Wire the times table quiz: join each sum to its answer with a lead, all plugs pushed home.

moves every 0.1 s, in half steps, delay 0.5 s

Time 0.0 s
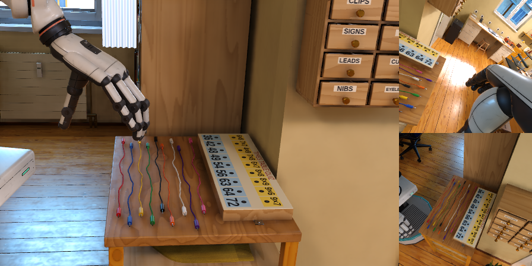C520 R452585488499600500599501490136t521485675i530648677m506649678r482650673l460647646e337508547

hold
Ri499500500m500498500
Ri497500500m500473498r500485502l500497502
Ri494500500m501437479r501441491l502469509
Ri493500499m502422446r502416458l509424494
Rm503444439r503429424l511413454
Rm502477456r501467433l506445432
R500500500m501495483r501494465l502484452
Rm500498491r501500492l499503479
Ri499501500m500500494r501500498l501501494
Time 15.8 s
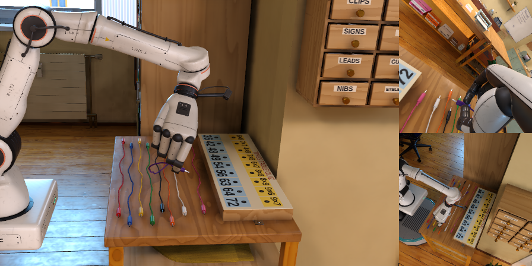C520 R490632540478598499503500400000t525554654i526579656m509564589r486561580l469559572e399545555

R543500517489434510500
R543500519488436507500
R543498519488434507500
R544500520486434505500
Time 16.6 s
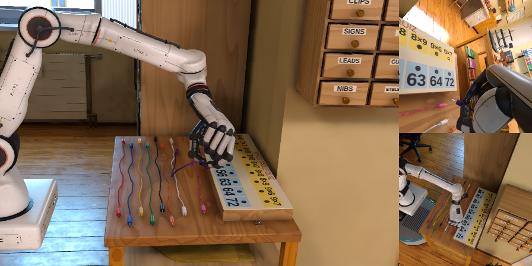C520 R509633546474588460585501447000t525554654i526579656m509564589r486561580l469559572e400545559

R565500521487440495500
R573500523487442495500
R583502524489446493500
R588510527492456492500
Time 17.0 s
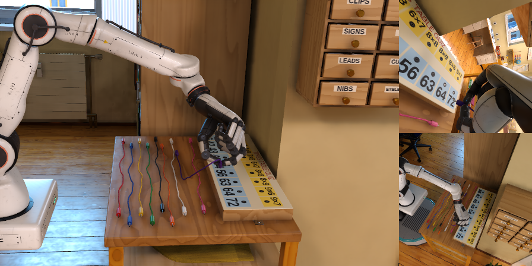C520 R521633550495580441600501493000t525554654i526579656m509564589r486561580l469559572e397544559

R588522529494468492500
R560546524497482495500
R532564519501492496500
R513560512
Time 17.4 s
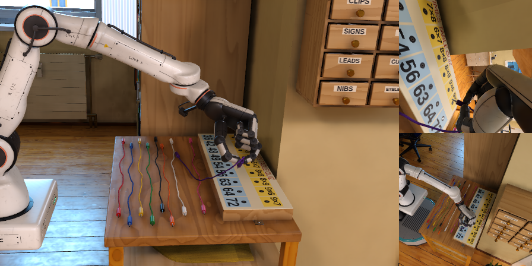C520 R537633555523573436594502535000t525554654i526579656m509564589r486561580l469559572e398545558

R505542503
R501520498
hold
R498506499
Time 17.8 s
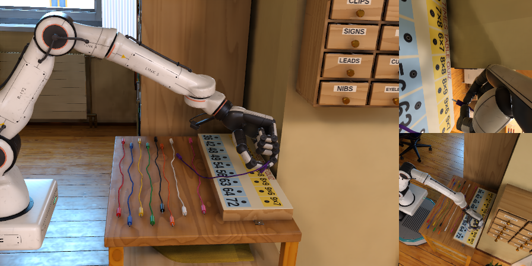C520 R553641561536570438585502552000t525554654i526579656m509564589r486561580l469559572e410550559

hold
R498504499
R494498498
R492494500
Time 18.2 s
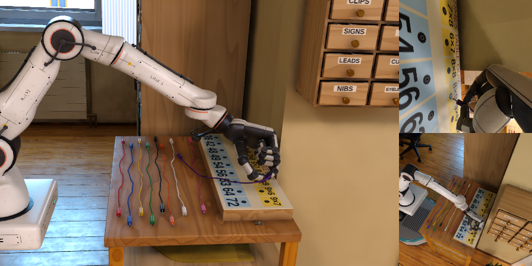C520 R554648562538570439585500553000t525554654i526579657m509564589r486561580l469559572e414553560

R490494506
R491498512t502511495i502489495
R491500510t501507497i501493497m500500499r499501499
R494502507
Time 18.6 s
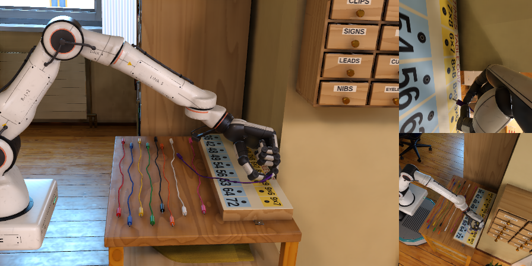C520 R554648562538570439585500553000t525554654i526579657m509564589r486561580l469559572e414553560

R495506505t502508496i502492496
R495508505t502510495i502491495
R492504508t502511494i502489494m500500501
R491498510t501510495i501490495
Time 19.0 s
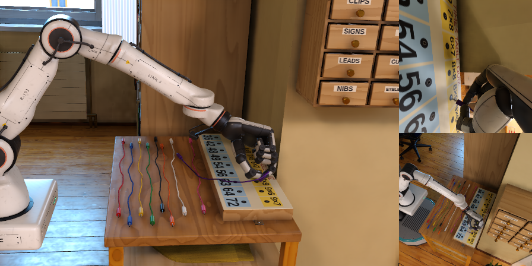C520 R552647564538570439585500553000t525554654i526579657m509564589r486561579l469559572e412552561

R490496514t502511494i502489494
R488496515t502513494i502488494
R487498519t502513493i502488493
R487502519
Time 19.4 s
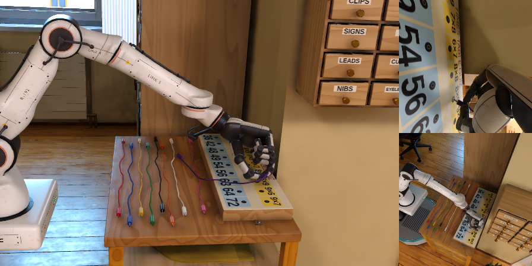C520 R552648565538570439585500553000t526554654i526579657m509564588r485561579l468559572e412552561

R491504510
R497506497
R499506496500500500500
R499508498
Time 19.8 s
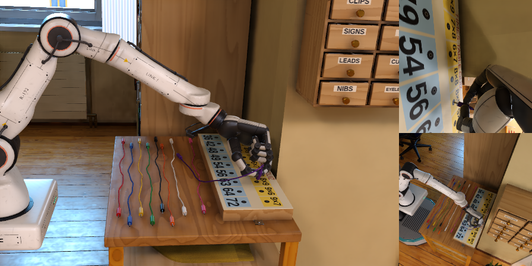C520 R550647568538570439585500553000t525554655i526579657m509564589r485561579l468559572e411551562

hold
hold
hold
hold
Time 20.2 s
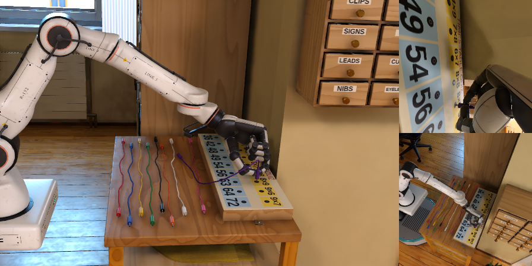C520 R549648570538569439585500553000t525554654i526579657m509564589r485561579l468559572e411551562

hold
hold
hold
hold
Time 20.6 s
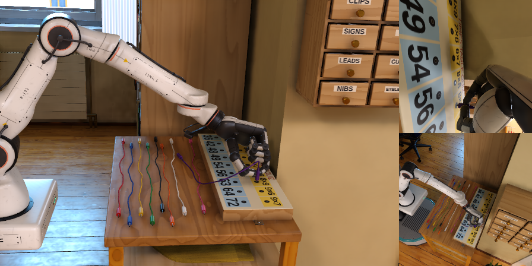C520 R549648570538569439585500553000t524554654i526579657m509564589r485561579l468559572e411551562

R498500499
R496502501t503515492i503485492
R495504503
R499506498t503516492
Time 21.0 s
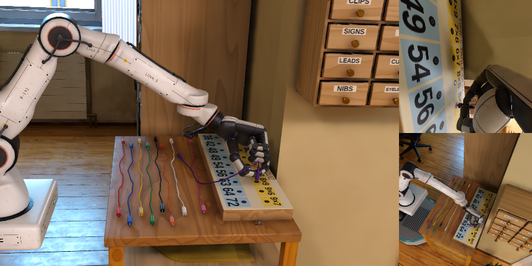C520 R549649570538570439585500553000t524554654i526579657m509564589r485561579l468559572e411551562

R500508494i503485491
hold
R497508497
R496508499
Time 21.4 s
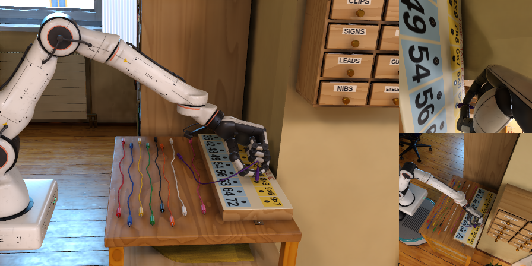C520 R548649570538569439585500553000t524554654i526579657m509564589r485561579l468559572e411551563

hold
R499508498
hold
hold
